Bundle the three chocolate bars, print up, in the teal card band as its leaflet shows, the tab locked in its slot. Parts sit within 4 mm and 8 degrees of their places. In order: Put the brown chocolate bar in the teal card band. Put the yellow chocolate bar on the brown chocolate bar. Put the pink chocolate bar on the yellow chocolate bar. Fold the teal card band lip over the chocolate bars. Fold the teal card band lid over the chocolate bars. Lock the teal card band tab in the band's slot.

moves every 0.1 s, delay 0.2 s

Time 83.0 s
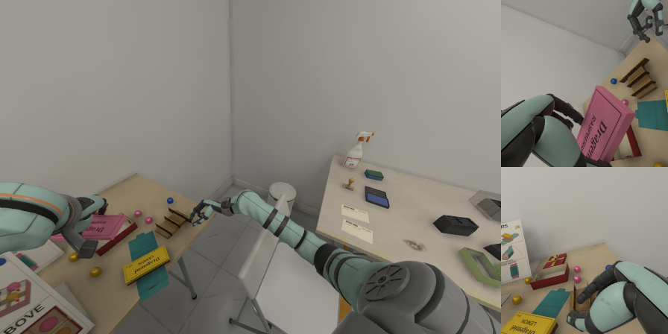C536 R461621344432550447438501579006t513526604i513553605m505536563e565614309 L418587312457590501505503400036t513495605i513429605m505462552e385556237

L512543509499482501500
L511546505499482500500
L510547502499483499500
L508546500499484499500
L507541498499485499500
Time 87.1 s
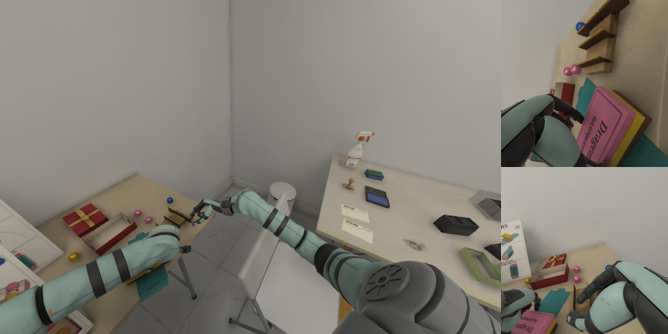C536 R461621344432550447438501579006t513526604i513553605m505536563e565614309 L426643320466590473562500422047t513501605i513421605m505462554e411584256

hold
L499497498m500501503
L499491498
L500484498
L503478495
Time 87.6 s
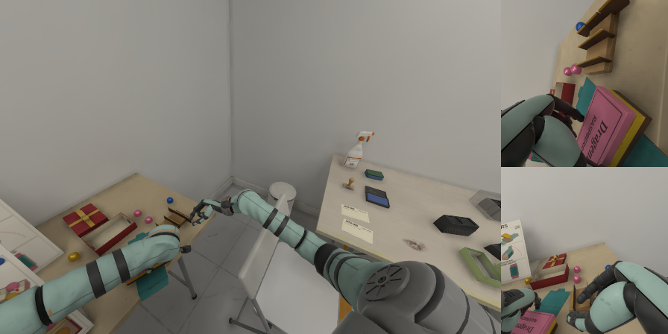C536 R461621344432550447438501579006t513526604i513553605m505536563e565614309 L426642320466590473562500422049t513503604i513419605m505463561e410584256

L505477492
L505481492e496491501
L504487494
L503493496
hold
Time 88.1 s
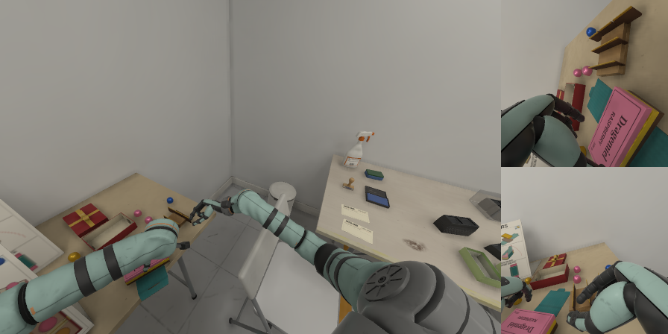C536 R461621344432550447438500579006t513526604i513553605m505536563e565614309 L427633318466590474562501421049t513503604i513419605m505464562e408580256

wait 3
Lt500502500i500498500
Lt500505499i500495499
Lt500507499i500494499
Lt500506499i500495499
hold
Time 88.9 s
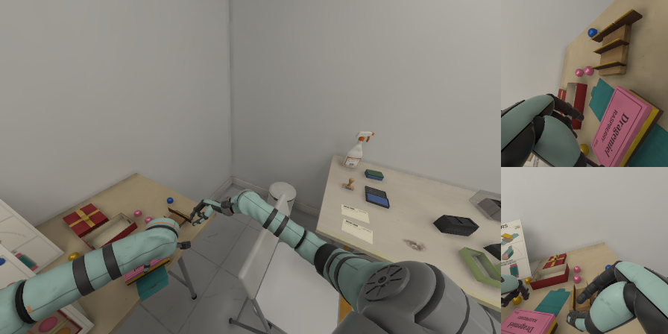C536 R461621344432550447438501579006t513526604i513553605m505536563e565614309 L428632317466590473562500422054t513506604i513415605m505464562e407580256

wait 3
R492502496 L502498494504500496500t500495501i500505501
R483505492 L505497488509501492500t500491500i500510498
R476507489 L506498485512501490500t500489495i500511494
R473509488 L507499484512501489500t500487489i500512487
R471510488 L507502485512501489500t500488488i500511489
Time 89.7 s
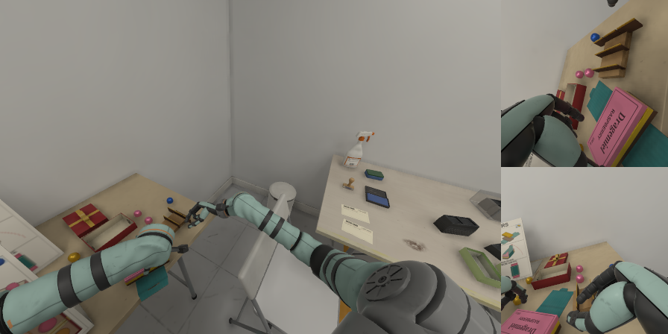C536 R456623342432550446438501579006t513526604i513553605m505536563e562615308 L430631315473594482561503421049t513504604i513420604m505464562e404580252

R472510488 L507505485513501489500t500489491i501510493
R472509488 L508509485513501489500t500489495i501510498
R472509488e473504491 L508513485512502489500t501491498i501505500
R473510489 L508517484512502489500t501496499i501505500
R475509489 L507518485512501489500i500504500
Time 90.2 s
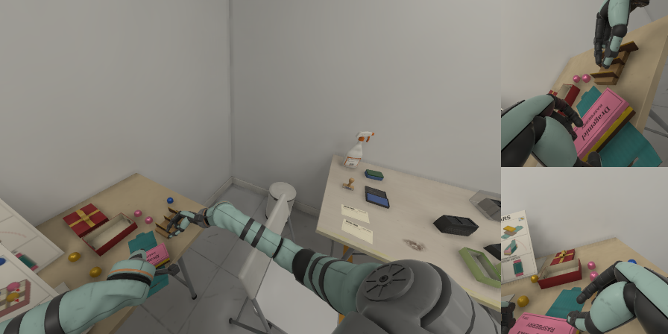C536 R440629336432550446438501579006t513526604i513553605m505536563e550617306 L435635308493600506561509421022t513485591i514438591m505464562e396586239

R481506491 L506516488510501491500i500503500
R487503494 L505512491508501493500t500499500
R494501497 L503505495t499500500i500501500
Lt500497500i501504499m500500499
L502499499t500498500i500501500m500500501
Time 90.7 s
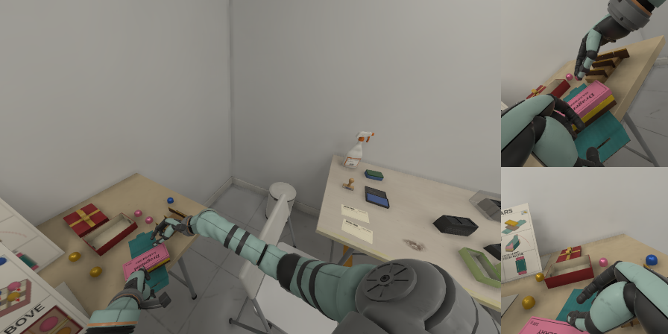C536 R429634332432550446438501579006t513526604i513553605m505536563e539618303 L438644303509597524561513422016t514482590i514442592m505464562e393593226

Lt500497499i500502499m500499500
Lt500499500i499498500m500500501
Li500498500
R501498500
R502498501 L501499500
hold
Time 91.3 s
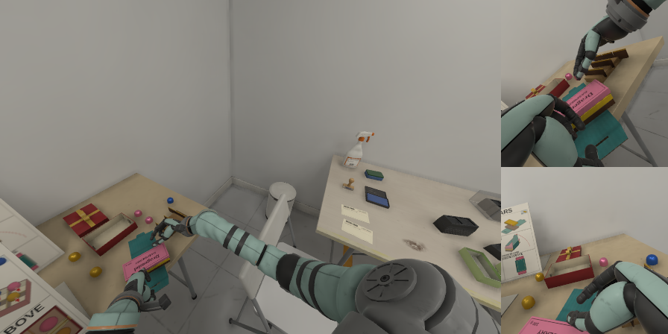C536 R429634332432550447438501579006t513526604i513553605m505536563e539618303 L439644302510597524561513422013t514479590i514443591m505464563e393593225

L501498500
Le498496502
hold
R499502498500500501500 L500502500501500500500
R497509497499500502500 L500508500502500501500
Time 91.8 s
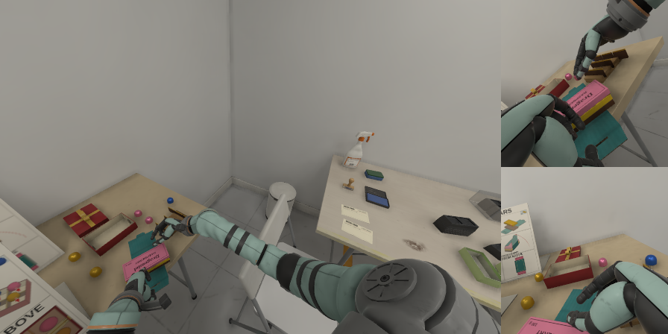C536 R430634332432550447438500579006t513526604i513553605m505536563e539618303 L439644303510597524561513422014t514479590i514442591m505464563e393593226

R496512496499500503500e498499501 L500512500502500501500
R497511497499501502500e500498505 L500513500502500501500
R499509499499501501500e500498503 L500512500502500501500
R500507499 L499508500
R500505499 L500505500
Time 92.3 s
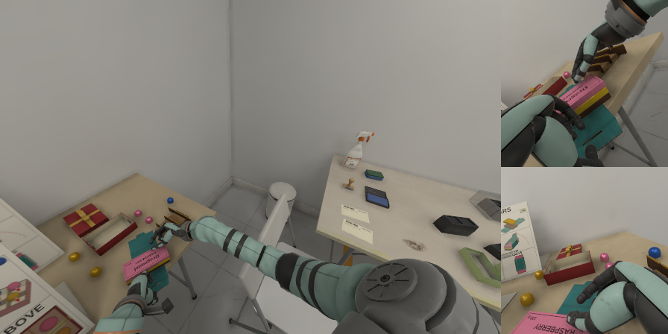C536 R428639331430547446439500579006t513526604i513553605m505536563e539618303 L439650303508596527561517422014t514479590i514442591m505464563e394595225

R501505498 L501504499
R500504499t497499500 L500503499
R500503499t495498500
Rt493498500
Rt492498500
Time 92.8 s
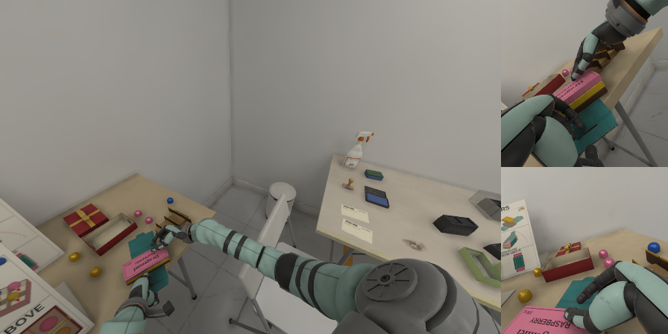C536 R427642332430546446439500579005t518527604i513553605m505536563e538618303 L438653303508596528561518422014t514479590i514442591m505464563e394597225

Rt491497501
Rt489497501 L500498501
Rt488497500 L498499503
Rt487497500 L497498503
Rt486497500 L498496502499500499500
Rt486497500 L499495501498500499500
Rt485496499 L499495501498500499500
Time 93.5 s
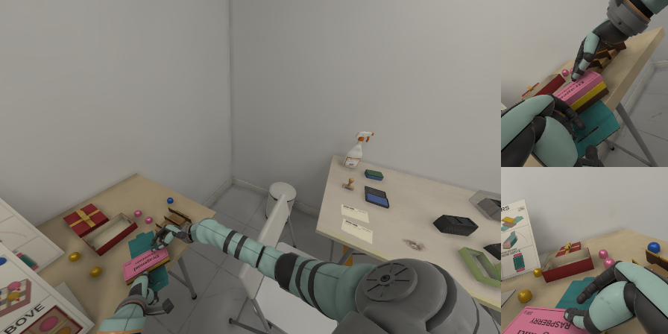C536 R427642332430546446439500579005t517527604i513553605m505536563e538618304 L437653305508596527561517422014t514480590i514442591m505464563e394596225

Rt485496499 L499494501
Rt484496499 L498493502
Rt483496499 L498493503t501499500e497494503
Rt483496499 L497492503501500501500e497494503
Rt483496499 L496491504502500502500t501498499
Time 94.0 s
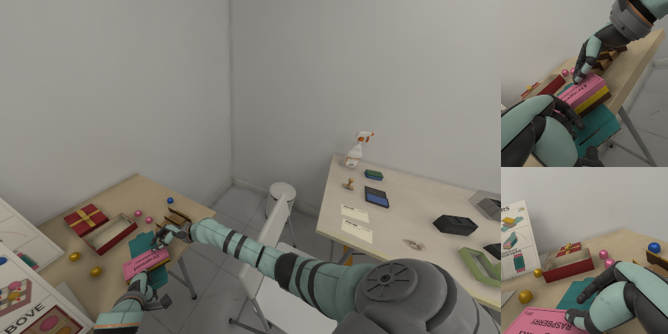C536 R427641332430546446439500579005t516527604i513553605m505536563e537618304 L437650305510596525561514422015t514480591i514442591m505464563e393595226

Rt482495499 L496490506503500502500t500497499
L496492505503500502500
Rt482495499 L497496503t500496499
Rt481495498
hold
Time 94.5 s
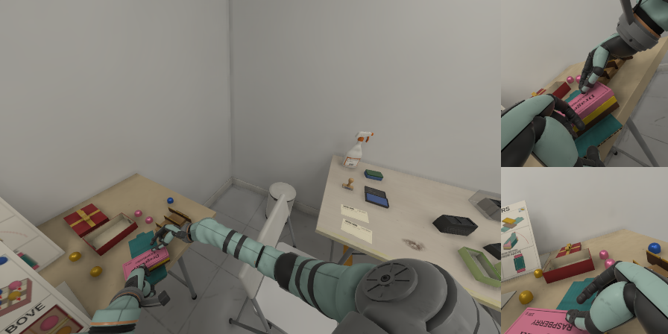C536 R427641332430546446439500579005t515527604i513553605m505536563e537618304 L435646307507596529560519422015t515481591i514442591m505464563e392593227

Rt480495498 Lt499496499
hold
Rt480495498
Rt480495498
Rt479495498
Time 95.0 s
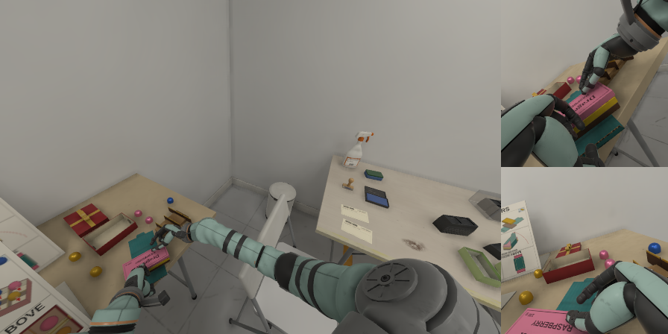C536 R427641332429546446439500579005t514527604i513553605m505536563e537618304 L435646307507595529560519422013t515478590i514442591m505464563e392593227

Lt499499499
R501505499 L497498501501500501500t499499500
Rt479494498 L494495502503500502500
L490492503504500503500t499499500
Rt480494498 L488489504503500503500
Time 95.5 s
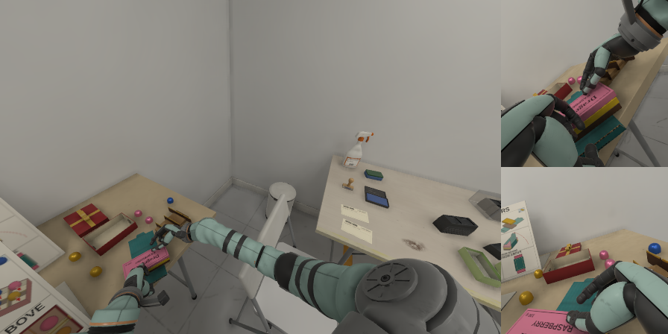C536 R427641332429546446439500579005t514526604i513553605m505536563e537618304 L434645307506595530560521423013t514478590i514442591m505464563e392593227

L487489506502500502500
Rt481494498 L486490507e494488501
L485492510t499500500e494487504
Rt481493498 L485493514499500499500e495488506
L487496515498500498500e497489507
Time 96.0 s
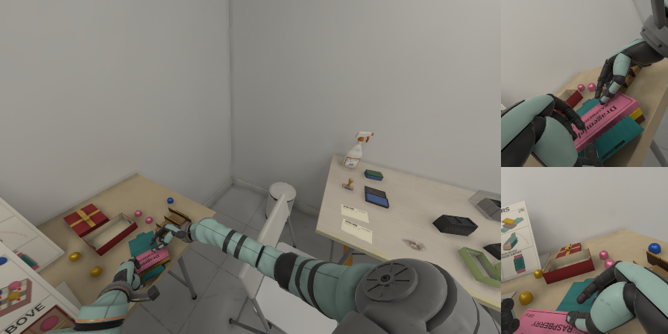C536 R427641332429546446439500579006t514526604i513553605m505536563e537618304 L427640311502594534559526424013t514478590i514442591m505464563e389589226

Rt482493499 L488499514497500497500
L491501511497500497500
L495502507497500497500t501501500
Rt483493499 L497503505497500498500
L497505504
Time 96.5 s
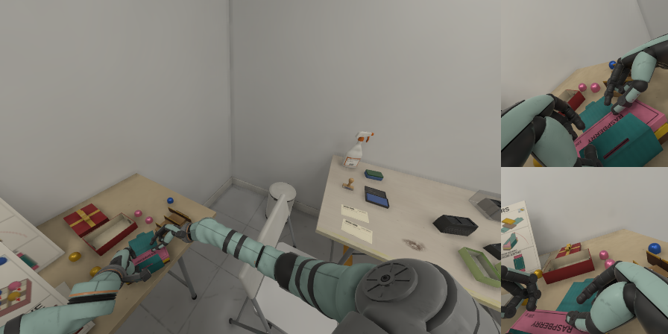C536 R427641332429546446439500579006t514526605i513553605m505536563e537618304 L421640317507595530560520423013t513478590i514442591m505464563e388583229

L501504500500500501500
L505501494502500501500t500500501
Rt483492499 L508501491503500502500
L508501490503500503500
L508502490504500503500t500501501
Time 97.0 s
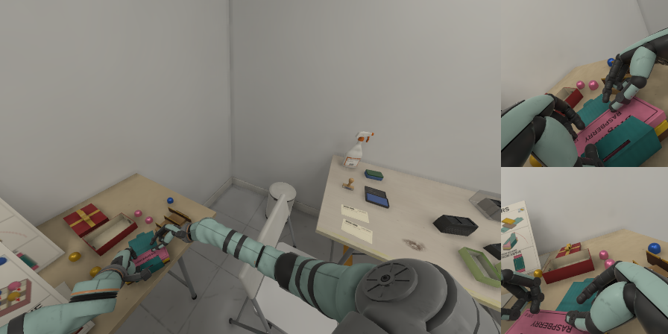C536 R427641332429546446439500579006t514526605i513553605m505536563e537618304 L422642317507595529560519423013t514478590i514442591m505464563e389584229

Rt484492499 L507502491506500504500e503510494
L507503492507500505500t500501501e504511494
L506504493506500505500e505512494
L504498495503500502500e501505497
L502489498498500498500t500501500e496493501
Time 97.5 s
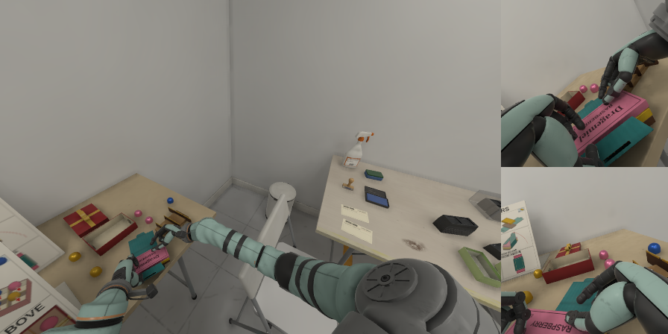C536 R427641332430546446439500579006t515526605i513553605m505536563e537618304 L425643312500592538558531425013t514479591i514442591m505464563e390589226

L495484507493500495500
Rt484492499 L487485518489500492500
L481489527489500492500
L477493533492500493500
L475498536493500494500e504481525
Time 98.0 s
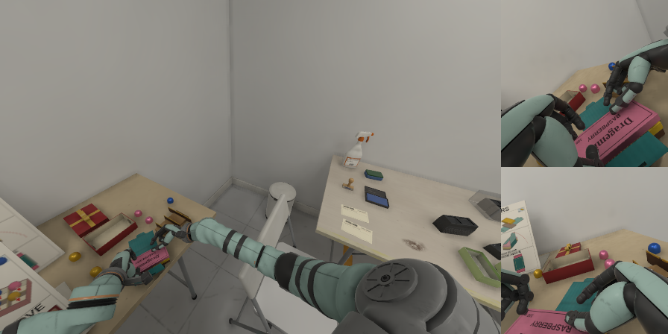C536 R427641332430546446439500579006t515525604i513553605m505536563e537618304 L422638316507596528560519422014t514480591i514442591m505464563e388584228

Rt484493499 L476501537492500494500
L479504537492500494500
L482508536492500494500
Rt484494499 L487511532494500496500
L492515525497500498500
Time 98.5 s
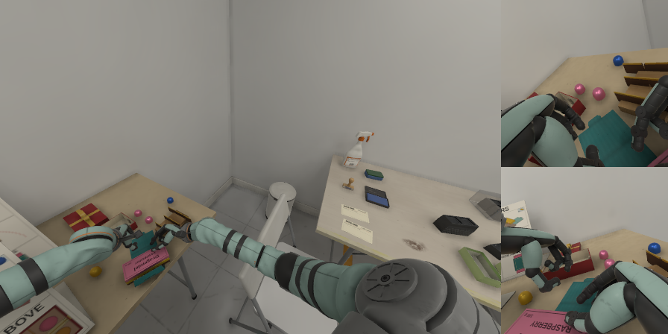C536 R427641332430546446439500579007t515525604i513553605m505536563e538618304 L410639336519597513561499421014t514480591i514442591m505464563e392575242

L495516518498500499500
L497514513499500499500
Rt484495500 L499508507
L500503502
hold
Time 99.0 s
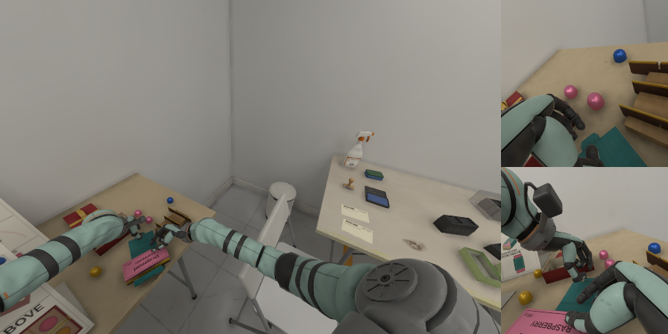C536 R427641332430546446439500579007t515525604i513553605m505536563e538618303 L407647347524597508561491421014t514480591i514442591m505464563e404578254

Rt484495499
hold
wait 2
L500500500
hold
hold
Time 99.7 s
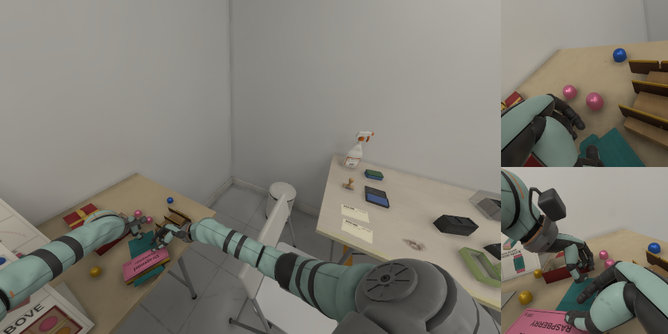C536 R427641332430546446439500579006t515526605i513553605m505536563e538618303 L406647347523597508561492421014t514480591i514442591m505464563e405578255

L500505499
L499510500
L499508500
Rt485494499 L500505500
L500504500
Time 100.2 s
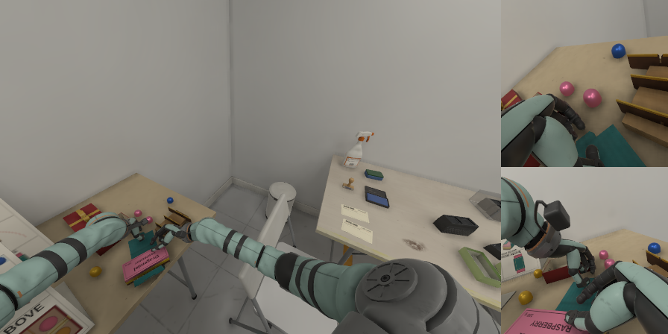C536 R427641332430546446439500579006t515526605i513553605m505536563e538618303 L406650348524597508561491421014t514480591i514442591m505464563e407580256

L500503499
L500501499
hold
Rt485495499
hold
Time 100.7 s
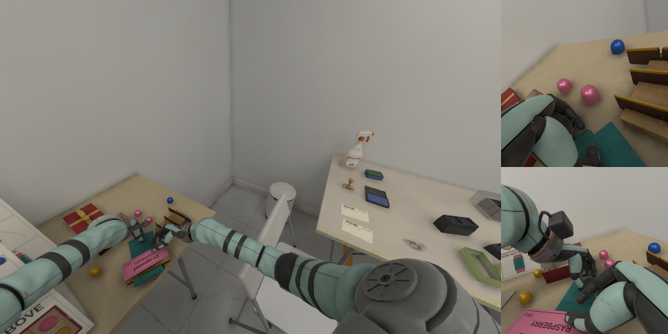C536 R427641332430546446439500579006t515526604i513553605m505536563e538618303 L406652348523597508561492421014t514480591i514442591m505464563e408581256

hold
L500500499
Rt484495499 L500501499
Lt500499500
Rt484496499
Li500500501
hold
Li499500501
L501501499
L502500498t499500499
L503500496
L503500496
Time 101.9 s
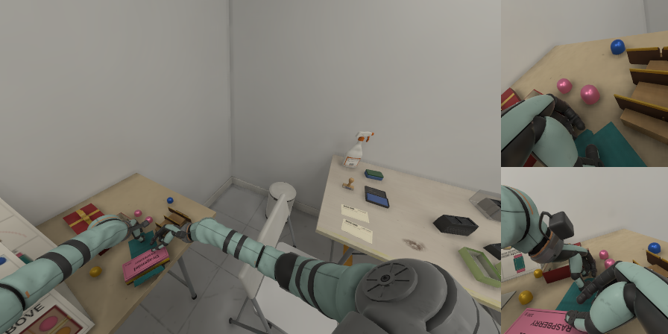C536 R427641332430546446439500579006t515526604i513553605m505536563e538618304 L406653348523597508561492421013t514479591i514442591m505464563e408581256

L502499497
L501497498t501500501
L501495498i500502500
L501493498
Rt484497499 L501493498i500503499
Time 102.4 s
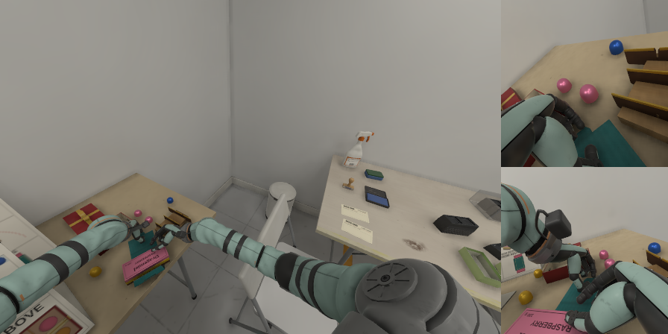C536 R427641332430546446439500579006t515526604i513553605m505536563e538618303 L407652347523597508561492421014t514479590i514440592m505464563e407581255

L501494498i501504499
L499497501
L497502503i501505498
L498506502i500504498
L499508501i500501499
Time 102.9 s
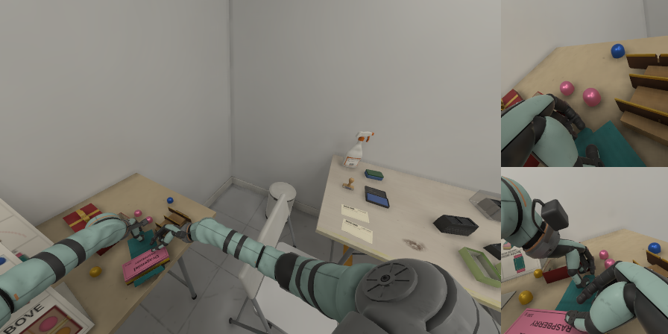C536 R427641332430546446439500579006t515526604i513553605m505536563e538618303 L407650347523597508561492421013t515479591i514442592m505464563e406580255

L501505500i500499500
Rt484497499 L501502498
L501500497i500498501
L502500496t499501500e499497500
L502498497e498496500
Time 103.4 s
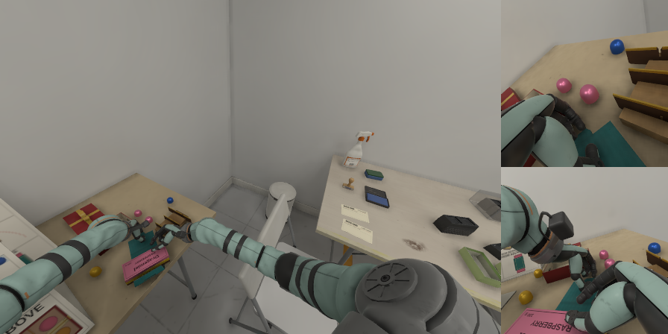C536 R427641332430546446439500579006t515526604i513553605m505536563e538618303 L406653348523597508561492421012t515478591i515443591m505464563e408582256

L501496498
L501495499i499502500
L501493499
L501494498i500503499
L501495498501500501500
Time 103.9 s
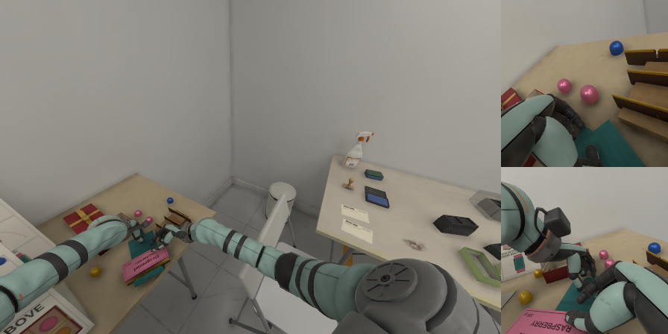C536 R427641332430546446439500579006t515526605i513553605m505536563e538618303 L407651347523597508561492421015t514479591i514440593m505464563e407580255

Li500504498
hold
Li500505498
hold
Li501506498
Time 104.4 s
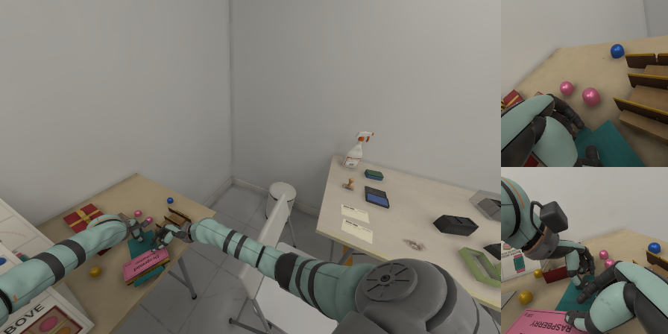C536 R427641332430546446439500579006t515526605i513553605m505536563e538618303 L407650347522597509561493421015t514479591i514440592m505464563e405579255

L501497498
L501495498
Rt484498499 L501494498i501507498
L501495498
L500498501497500501500i501507497
L499501503495500501500
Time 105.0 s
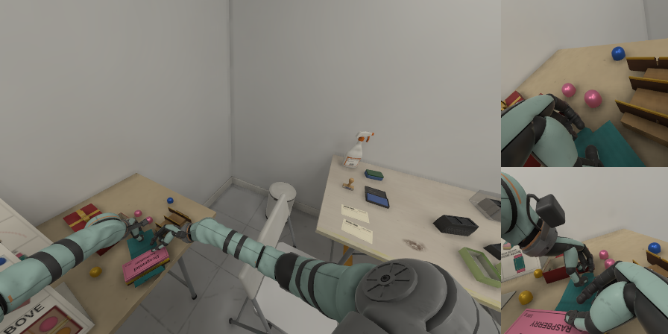C536 R427641332430546446439500579006t515526605i513553605m505536563e538618303 L407648346522597509561493421014t514479591i514441592m505464563e404578254

L499505503493500501500
L500508502493501502500
L501508501494501502500i500502500
L500506500496501501500i500501500
L500503499i499497502
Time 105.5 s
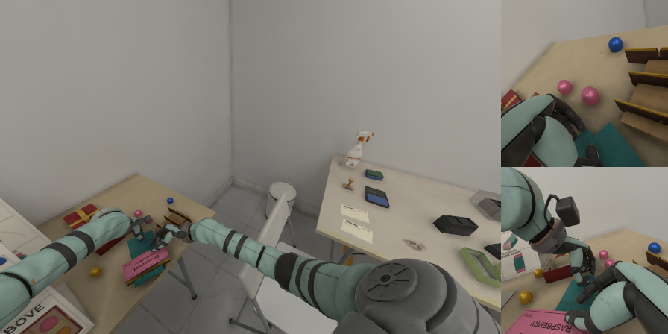C536 R427641332430546446439500579006t515526605i513553605m505536563e538618303 L406651348520598499561486422012t514479591i515446590m505464563e410579259

L500502499i499496502
hold
Rt484497498
Li499497501
hold
L500500500i499496501
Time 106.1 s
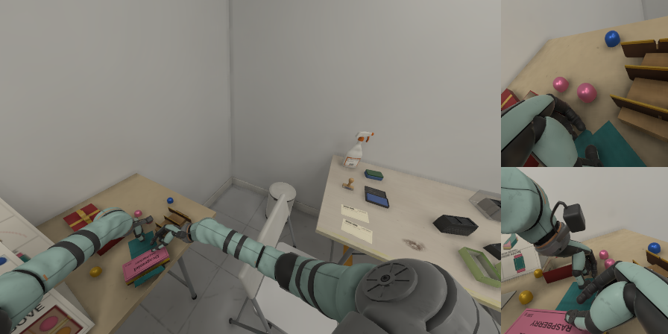C536 R427641332430546446439500579006t515526605i513553605m505536563e537618304 L406652348520598496560485422012t514479591i515444591m505464563e414580261

L500499501501500501500
L500498501503500502500
L499500501503500503500
L500502500502500502500i500501500
L502501498502500501500
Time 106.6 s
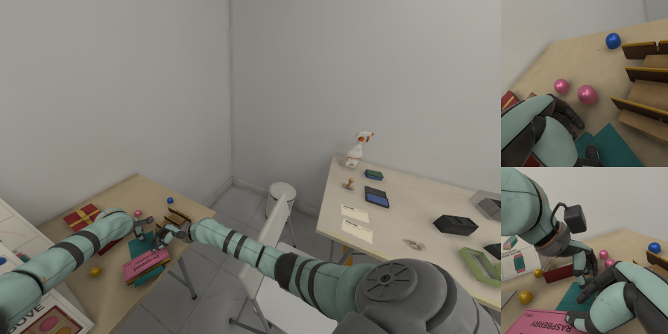C536 R427641332430546446439500579006t515526604i513553605m505536563e538618303 L406652348517598499560488421014t514479591i514441592m505464563e414580261

Rt484497499 L502501497
L502501496
Rt483497499 L502501496
L502501496499500500500i500501501
L502501497
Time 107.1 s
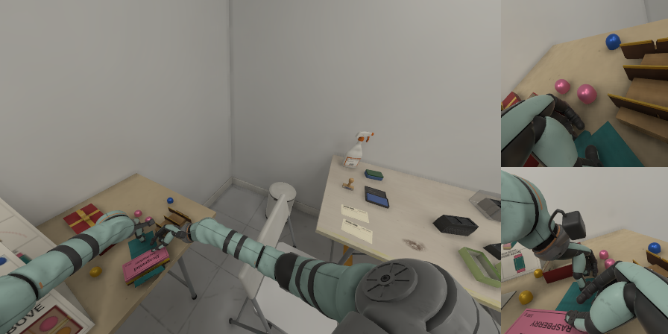C536 R427641332430546446439500579006t515526604i513553605m505536563e537618304 L406653348516599501561491421014t514479591i514442591m505464563e412580260

L502501498
hold
Rt483498498
hold
L501501498i500502501
L501499498
L501498498
L501496499500500499500
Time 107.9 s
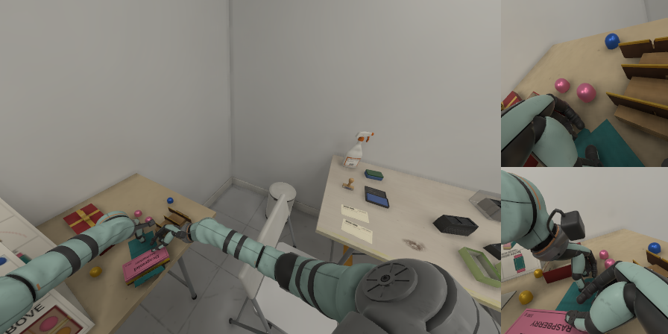C536 R427641332430546446439500579006t515526604i513553605m505536563e538618304 L407653347516599501561491421014t514479591i514441592m505464563e411580259

L501494498501499498500i500504499
L501492498502499498500
L501492498502500498500i501504498
L501491497502500497500i501505498
L502490497501500497500i501505498e493493497
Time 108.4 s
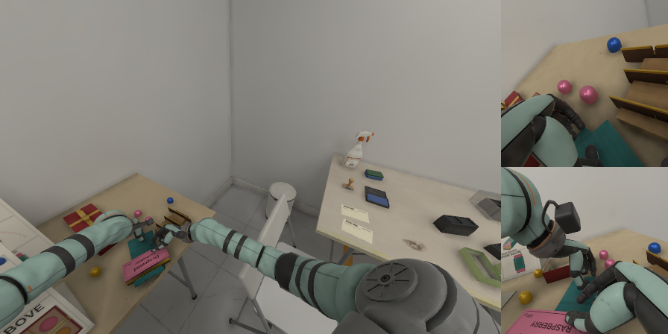C536 R427641332430546446439500579006t515525604i513553605m505536563e538618303 L407650347517598503561491421015t514479591i514440593m505464563e408579258

Rt483499499 L502490497501500498500i501505497
L503491497502500498500i501506497
L503492496502500497500
L504492496
L502492496i500500501
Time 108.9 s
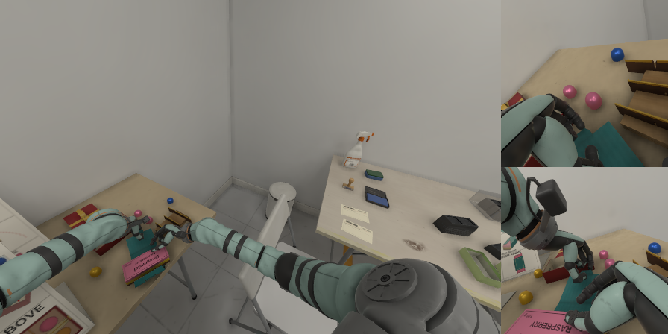C536 R427641332430546446439500579006t515526605i513553605m505536563e538618303 L408646346521598506561491421014t514479591i514441591m505464563e404576255

L501493497500500499500i499497501
L501495498i499497501
hold
Rt483497498 L500499500
hold
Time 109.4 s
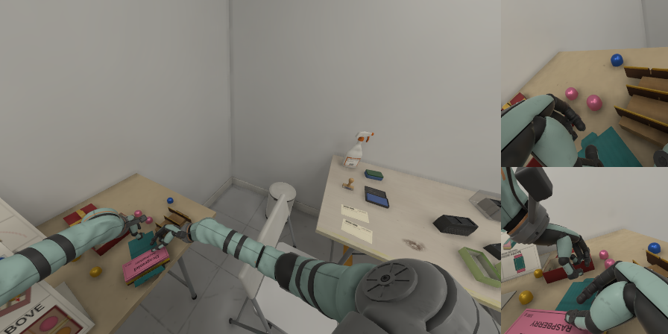C536 R427641332430546446439500579006t515526605i513553605m505536563e538618304 L409642345524597507561491421013t514479591i514443591m505464563e401574253

L500500500
L497506503500500502500
L494512507499500504500
L493515508499500506500
L494516506499500507500
L497514503499500507500
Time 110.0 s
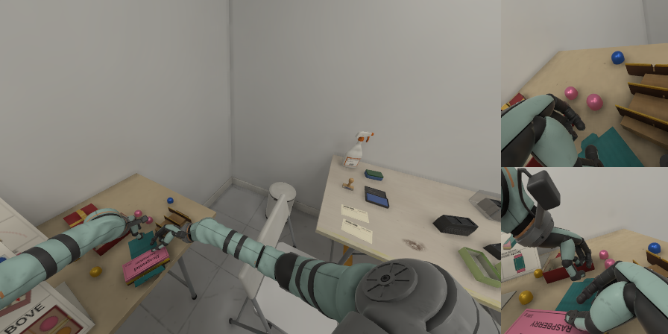C536 R427641332430546446439500579006t515526605i513553605m505536563e538618304 L408645346521598506561492421013t514479591i514443591m505464563e404576255

L499511501499500506500
L500508500
L500505500
Rt484497498 L500502500
hold
